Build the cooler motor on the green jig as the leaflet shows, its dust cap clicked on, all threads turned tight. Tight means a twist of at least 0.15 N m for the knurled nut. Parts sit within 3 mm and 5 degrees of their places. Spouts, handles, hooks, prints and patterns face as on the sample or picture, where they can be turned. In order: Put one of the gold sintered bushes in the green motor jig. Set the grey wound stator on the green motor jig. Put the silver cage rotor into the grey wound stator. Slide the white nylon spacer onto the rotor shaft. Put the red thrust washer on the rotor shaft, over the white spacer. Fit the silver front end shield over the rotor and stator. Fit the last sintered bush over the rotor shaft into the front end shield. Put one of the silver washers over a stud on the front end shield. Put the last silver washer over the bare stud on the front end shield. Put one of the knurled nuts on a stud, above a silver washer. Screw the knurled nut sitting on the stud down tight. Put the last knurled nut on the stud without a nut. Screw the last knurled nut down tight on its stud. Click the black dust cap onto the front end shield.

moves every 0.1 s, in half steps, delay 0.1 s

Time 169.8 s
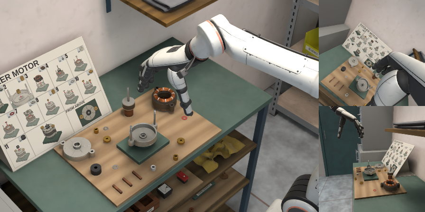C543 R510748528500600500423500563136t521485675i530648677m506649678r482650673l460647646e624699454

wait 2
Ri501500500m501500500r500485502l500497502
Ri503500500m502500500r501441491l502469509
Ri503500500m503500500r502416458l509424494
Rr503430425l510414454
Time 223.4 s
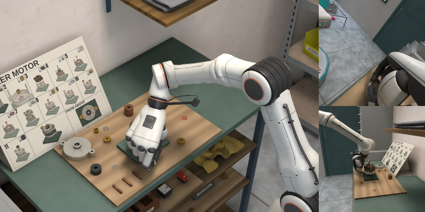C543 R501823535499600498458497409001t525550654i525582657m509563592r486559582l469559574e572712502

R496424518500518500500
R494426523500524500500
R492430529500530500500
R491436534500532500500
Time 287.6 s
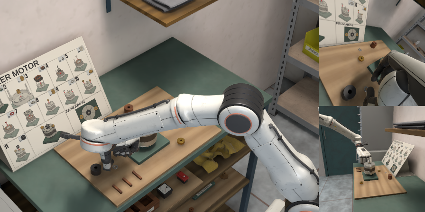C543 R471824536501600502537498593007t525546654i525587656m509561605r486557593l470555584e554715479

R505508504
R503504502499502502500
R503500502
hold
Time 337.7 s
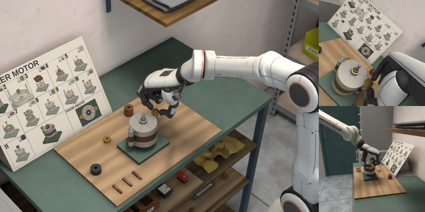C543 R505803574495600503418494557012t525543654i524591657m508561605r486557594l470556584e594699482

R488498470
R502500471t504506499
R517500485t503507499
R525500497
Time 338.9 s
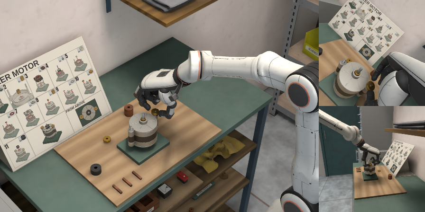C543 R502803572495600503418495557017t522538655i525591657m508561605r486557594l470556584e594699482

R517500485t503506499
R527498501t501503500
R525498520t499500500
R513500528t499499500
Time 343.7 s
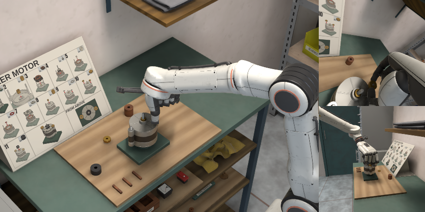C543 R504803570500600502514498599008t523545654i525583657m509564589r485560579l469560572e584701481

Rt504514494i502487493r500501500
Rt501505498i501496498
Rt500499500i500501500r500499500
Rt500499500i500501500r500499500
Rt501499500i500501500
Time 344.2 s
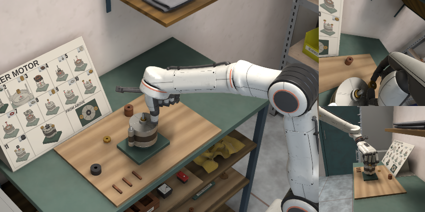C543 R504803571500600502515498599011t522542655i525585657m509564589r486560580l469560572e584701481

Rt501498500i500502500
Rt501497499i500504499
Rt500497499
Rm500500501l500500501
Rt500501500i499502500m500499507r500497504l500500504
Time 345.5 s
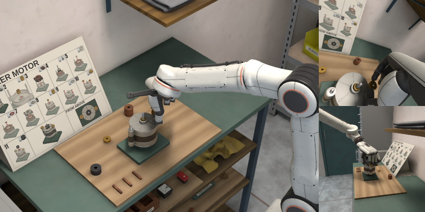C543 R504803571500600502483498599013t524542655i524591656m509562605r486557591l469556583e590699479

R503498500499464502500
R503498500499464502500r500500501
R503498500500466503500
R502498501500464503500
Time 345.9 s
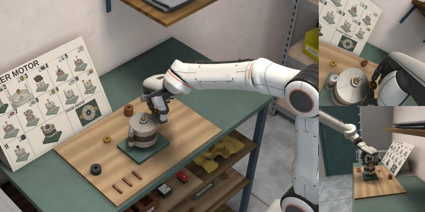C543 R504803571500600501460499592013t525542655i524591656m509562605r486557593l469556584e593698478

R502498501499464502500
R503498502499466502500
R503498502499466502500
R502498501499466502500
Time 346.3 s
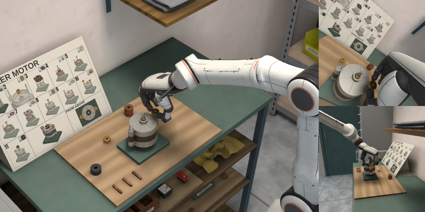C543 R504803571499600501437499577013t525542655i524591656m509562605r486557593l469556584e594698479

R500498500499466502500
R500498500499464502500
R500498500499464502500
R500498500499464502500
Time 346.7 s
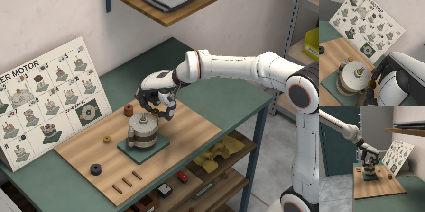C543 R504803571499600501419498558013t525542655i524591656m509562605r486557593l469556584e594699482

R501498498499466502500
R500498500499478502500
hold
R501498498497498500500
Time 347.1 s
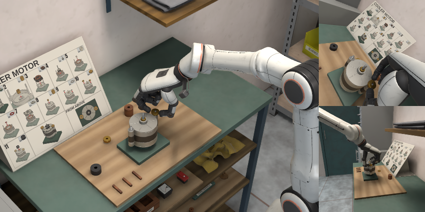C543 R503803571498600502406498535013t525542655i524591656m509562605r486557593l469556584e592700485

hold
Rt499501500i500499500
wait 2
R501500496t499500500i501495500l501500501
Rt500500499
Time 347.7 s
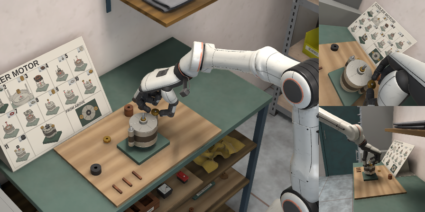C543 R503803571498600501406498534013t524542655i524591657m509562605r486557593l469556584e592700486

R501502496t500500499i501494500
R501502496500502500500i501493499
R501500496500516500500i501493499
R501498496500530500500t500500501i501493499
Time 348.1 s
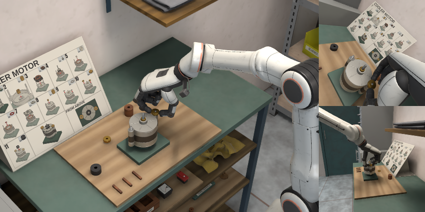C543 R503803572498600500407498536011t524542654i525587658m509562605r486557594l470556585e592700486

R502498494500536500500t501503500i501496498
R504500495503538500500t502511496i502490494m500500497r500501497l500500497
R502498497503536500500t502518493i503484491m500500495r500500496
R501496496503534500500t502518492i503483490r500500496l501500496
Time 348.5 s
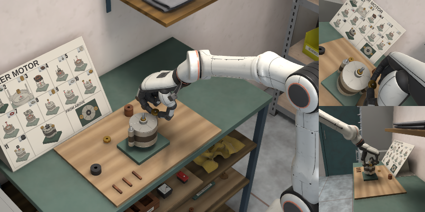C543 R504804571498600501420498560008t524544654i526584657m509562603r486558592l470556583e594699481

R502496497501534498500t503518493i503482491m500500495r500500496l501501496
R501496498501534498500m500500496r500500496
R501496498503534500500m500500496r500501496l501501497
R502496497503536500500t506518493m500500496r500501496l500501497
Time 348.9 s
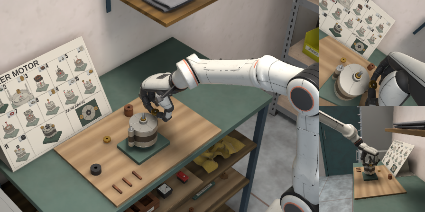C543 R504804571499600500436499577006t521545654i525583656m509562597r486557587l470557579e594698479

R504496498501538498500t508518493m500500496r500501496l500501497
R503496500501538498500m500500496r499501496l500501497
R503496500503540500500m500501496r499501497l500501497
R503494500503540500500
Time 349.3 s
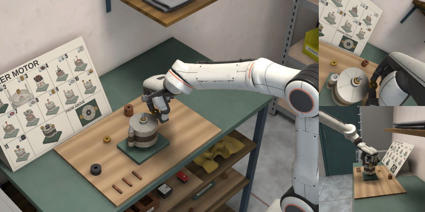C543 R504804571499600501462499592006t519545654i525583656m509562592r486558582l470558575e593698478

R501494498503534500500t509518492m500502498r500502498l500501498
R501496498501520498500
R503496500500508500500
Rt513518492r499501499
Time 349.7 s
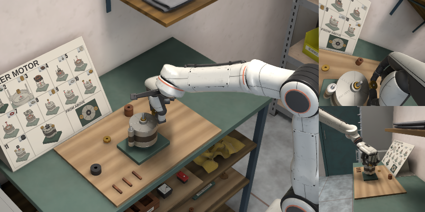C543 R504804571500600502480498598007t517546654i525583657m509564589r486560580l469559572e590699479

hold
R503496500500508500500
R504494498500524500500t514519492i503484492
R502494497502530501500
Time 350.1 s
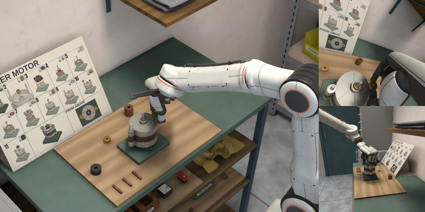C543 R504804571500600501483499599007t517545654i525583656m509564589r485561579l469560572e590699479

R501494498502520501500
hold
Rt517519491
hold
Rt510512495i501490496
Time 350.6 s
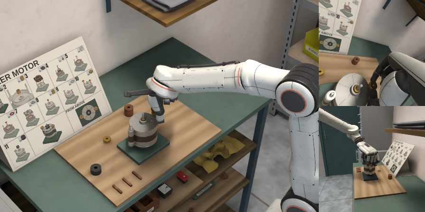C543 R504804571500600502493498600007t515545654i526583657m509564589r485561579l469560572e588699480

Rt502502499i500498499
Rt500499500i500501500
Rt501498500i500501500
R504496498t501498500i500502499
Rt501498500i500502499
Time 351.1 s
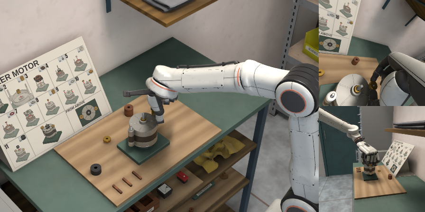C543 R504803570500600502494498600010t515543654i526585658m509564589r485561579l469560572e588699479

Rt503495501i499507499m500499505r500499502l501498503
Rt506497500i499507499m500498510r500499505l500498505
Rt507500500m500497511r501496507l501497508
Rt506503500i500501500m499499509r500498508l501498507
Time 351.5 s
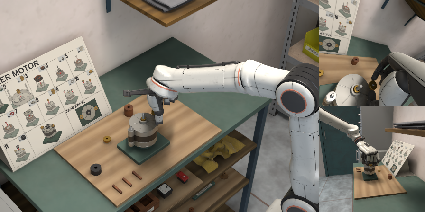C543 R504803570500600502495498600017t519539655i525592656m509562597r485559583l469557576e588699479

R503500500500494500500i500498500m499500506r500500505l501500504
R503500500500480500500r500500506l501500502
R503498500500468500500i500499500m500500502r500500503l501500503
R502498501500462500500r500500503l500500502
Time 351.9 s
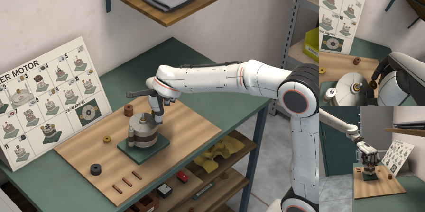C543 R504803570500600502485498599013t524542655i525591656m509562604r486557591l470556582e589699479

R502498501499460502500m500500501r500500502l500500502
R503498500499462502500
R503500500499462502500l501499501
R500498500500462503500
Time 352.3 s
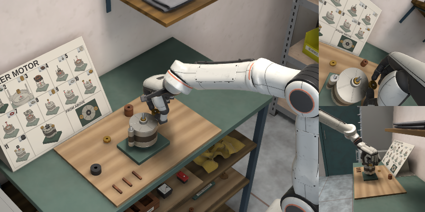C543 R504803570500600501457499590013t524542655i525592656m509561605r486557594l469556584e593698478

R502498501500464503500
R502498501499466502500
R502498501499466502500
R502498501499468502500
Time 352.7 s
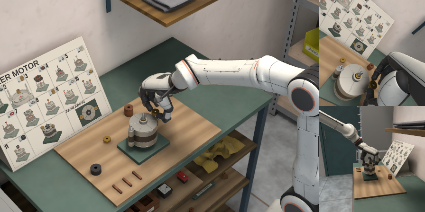C543 R504803571499600501434499575013t524543655i525592656m509561605r486557594l470555585e594698478

R502498501499468502500
R500498500499476502500
R502498501500488503500
hold
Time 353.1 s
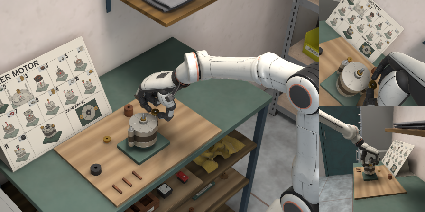C543 R503803571499600501421498561013t525542655i525592656m509561605r486557594l470555585e594698480

hold
Rt500500499
Ri500495500
R504498501
Rt499500500i500495500
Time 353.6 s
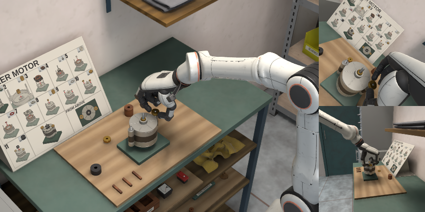C543 R504803571498600501420498560013t525542654i525591656m509561605r486557594l470555585e594698480

R503498500500502500500i501495500
R501498498500514500500i500499499
R501498498500526500500t501507498i501494497m500501498r500500498l500501498
R501498498500532500500t501514495i502488493m500500496r500500496l501500496
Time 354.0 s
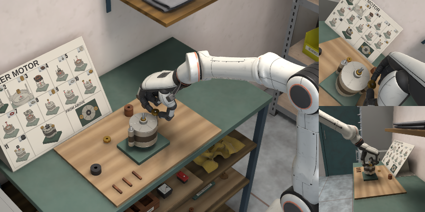C543 R504803571498600501423498564011t524542654i525587657m509561605r486557594l470555585e594698480

R501498498501534498500t502518492i503483491m500500495r500500496l501501496
R501496498501534498500t502517493i503484492m500500495r500500496l501501496
R501496498501534498500t503518493i503484492m500500496r500500496l501501496
R501496498501536498500i503484493m500500496r500500496
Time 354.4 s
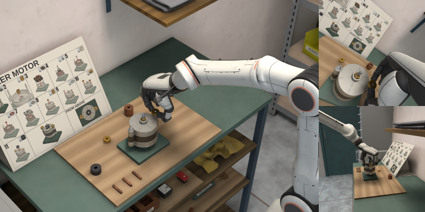C543 R504804571499600501441499581007t523545653i525585655m509562599r486557589l470556580e594698478

R501496498502538501500m500500496r500501496l500501497
R503496500502538501500t506517493m500500496r500501496l500501497
R503496500501538498500m500500496r500501496l500501497
R502496501501534498500m500501496r499501496l500501497
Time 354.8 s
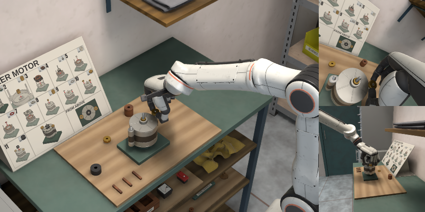C543 R504804571498600502466498594006t520546654i526584656m509562594r486558584l470558576e593698478

hold
R503496500500506500500t509518492m500502498r499502498l500501498
hold
hold
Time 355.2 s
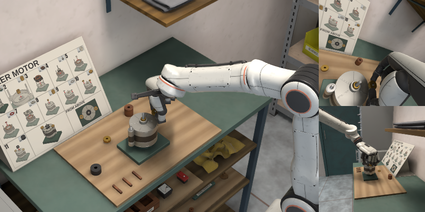C543 R504804571499600502480498598007t519545654i526583656m509564590r486559580l469559573e591699478

R503496500500518500500i502486493m500500499r500502499
R503496500500532500500
R501496498500524500500
hold
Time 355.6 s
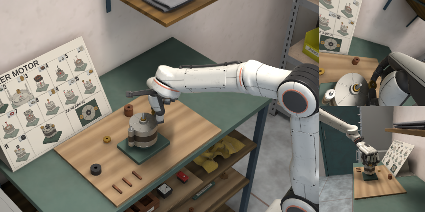C543 R504804571500600502493498600007t519545654i526583656m509564589r486561579l469559572e589699479

Rt511518492
hold
Rt509514495i502490495
Rt503505498i501496498
Rt500499500i500501500
R503496500t500499500
Rt501498500i499502500
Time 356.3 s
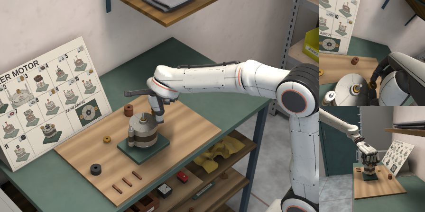C543 R504803571500600502494498600008t518544654i526584656m509564589r486561579l469559572e588699479

Rt501498500i499502500
Rt501497500i499503500
Rt501497499i500503499
Rt501499500i500503500m500499503r500499502l500499502
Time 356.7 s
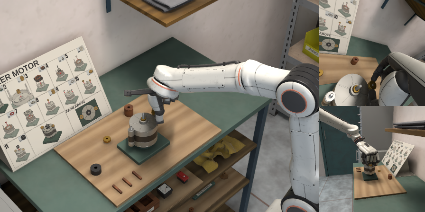C543 R504803571500600502495498600012t518542654i525587656m509564589r486561579l469559572e588699479

Rt504501500i500503500m500499508
R502500501500498500500t504502501m500497510r500497508l501497507
R502500501500484500500t504502501m500498510r500498506l501498505
R501498498500470500500m500500508l502497505
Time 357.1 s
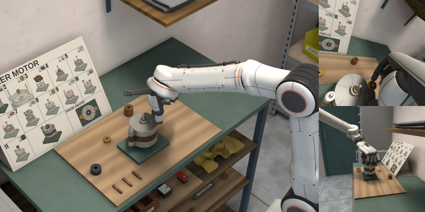C543 R504803571500600502495498600014t522541654i525590656m509562596r486559583l469558575e588699479

R501498498500464500500t502501500r500500503l501498504
R503498500500462500500r500500503l500500502
R502498501499462502500r500500503l500500502
R503498500499462502500r500500503l500501502
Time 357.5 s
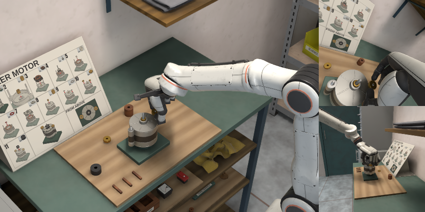C543 R504803571500600502469498595013t524542655i525591656m509562604r486558589l470555581e592698478

R503498500499462502500
R502498501500462503500t499500500r500499502
R502498501500466503500
R502498501499468502500
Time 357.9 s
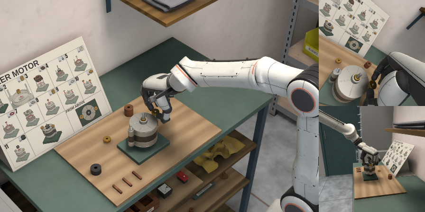C543 R504803571500600502443498582013t524542655i525591656m509562604r486558592l469556583e594698478

R502498501499466502500
R502498501499466502500
R500498500499472502500
R500498500499486502500
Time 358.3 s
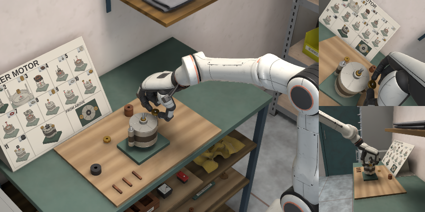C543 R504803571499600502426498568013t524542655i525591656m509562604r486557593l469556583e594698480

Rm500500501l501500501
Rt501500500
hold
Rt501504500i500496501m500500501r500500501l500500501
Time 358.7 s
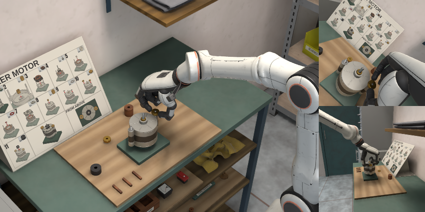C543 R504803571499600501420498560013t524542655i525591656m509562605r486557593l470555584e594698481

R502498497t500505500
Rt500499500i500495500
Rt500498500i500494500
Rt500501499i500497499
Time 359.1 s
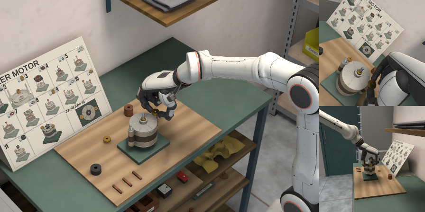C543 R504803571498600501420498560010t524543655i525587657m509561605r486557594l470555585e594698480

Rt501510496i501492495m500500497r500501497l501500497
Rt502516494i503486492m500499495r500500496
Rt502518493i503483491r500500496l501501496
Rt502513495i502487494m500500495r500500496l501501496
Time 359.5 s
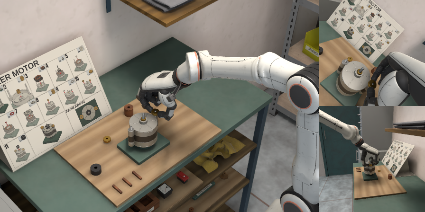C543 R504803571499600501420498560006t524546654i525585656m509561601r486557591l470556582e594698480

Rt502510497i502490496m500500495r500500496
R501498498500504500500t501507497i501493497r500500496l501501497
R501498498500518500500m500500496r499501496l500501497
R501498498500530500500m500500496r499501496l500501497
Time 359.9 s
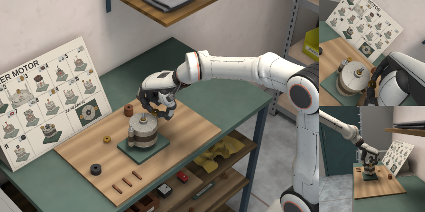C543 R504803571499600501422498563006t524545654i525585656m509561596r486557586l470557578e594698480

R501498498500534500500t502508497m500500496r500501496l500501497
R503498500502532501500t504510496i502490495m500501497r500501496l500501497
R502498497503534500500t505513495i502488494m500501497
R502498497501536498500t505515495i502487494m500502498r499502498l500501498
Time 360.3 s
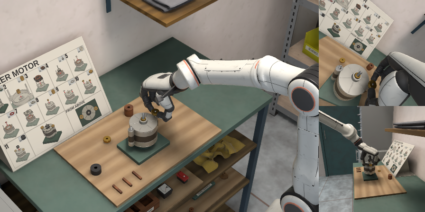C543 R504803571498600501440498580007t521545654i525585656m509562591r486558581l469559574e595698478

R501498498501538498500t506517493i503485492m500502498
R501498498501540498500t507519492i503483491r499502499
R501496498501540498500i503483492r500502499
R501496498500538500500t509518492i503484492
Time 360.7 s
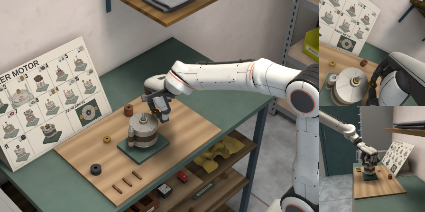C543 R504804571499600502465498594007t519546654i525584656m509564589r486560580l469559572e593698478

R501496498500530500500
hold
R501496498501504498500
hold
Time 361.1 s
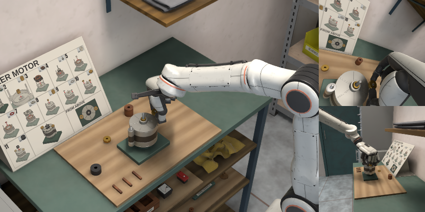C543 R504804571499600502480498598007t518546654i526584656m509564589r486561579l469559572e591699478

Rt511519492i502485493
R503496500500512500500
R503496500500528500500
R501496498500528500500
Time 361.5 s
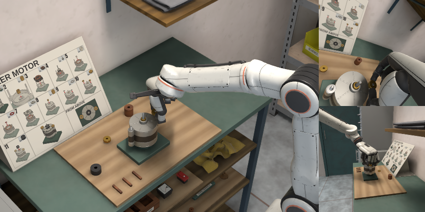C543 R504803571500600502486498599007t518546654i526583656m509564589r486561579l469559572e590699478

hold
Rt513519492i502486493
hold
Rt511518492i502487494
Rt506509497i501493497
Rt499500500i500499500
Rt500499500i500501500
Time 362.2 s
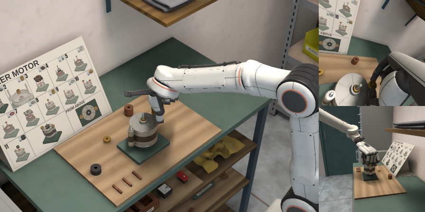C543 R504803570500600502494498600007t518545654i526584656m509564589r486561579l469559572e588699479

Rt501498500i500501500
Rt502498499i500502499
Rt501497499i499503499
Ri499503499
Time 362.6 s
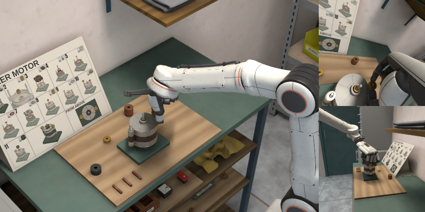C543 R504803570500600502495498600011t517543654i526586656m509564589r486561579l469559572e588699479

Rt500499500
Rt503501501i499503501m500498507r500499502l500499502
Rt505501501m500497510r500497509l501497508
Rt505501501m500498511r500498506l501498506
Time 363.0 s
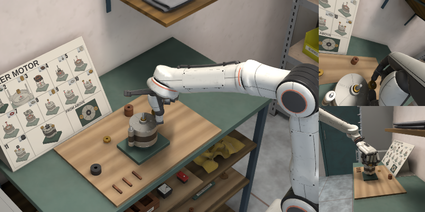C543 R504803570500600502495498600013t519541654i525590656m509562593r486560581l469559573e588699479

Rm500500509r500499504l501498508
Rt502500500r500497505l501499506
Rl501498504
Rm500501502r500499504l500500502
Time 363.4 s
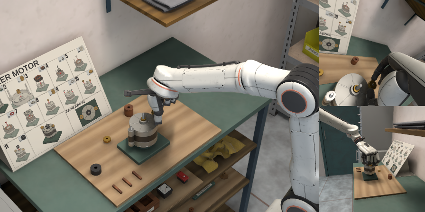C543 R504803570500600502495498600013t523542655i525591657m509561604r486556589l470556583e588699479

R503492500r500501502l500500501
R503484500r500501502
R502472501
R500464500
